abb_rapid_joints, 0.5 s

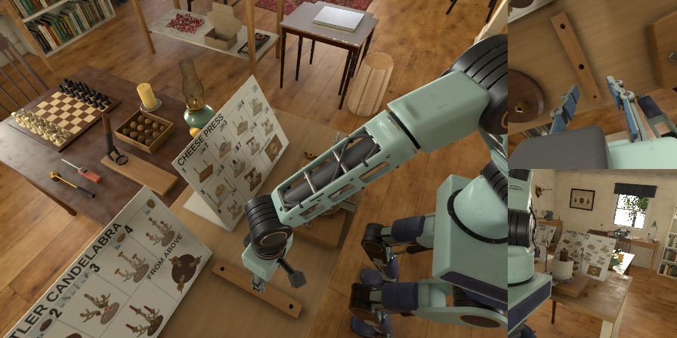R joints -31 37 6 93 -4 51 50, 462 310 131, -1 0 -100, -20 -98 0, 60. Torso joints 347. Base. Camera 392 502 833, 26 -53 -80, -92 -39 -3
MoveAbsJ [-30.8,37.0,6.3,92.9,-4.0,50.9,50.1], vmax, fine, tool0;
g_MoveTo 59.8;
Set_torso [346.5];
Set_base [0.0,0.0,0.0];

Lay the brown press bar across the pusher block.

MoveAbsJ [-31.2,46.1,6.8,87.1,-6.5,46.4,45.2], vmax, fine, tool0;
Set_base [-0.1,0.0,0.0];
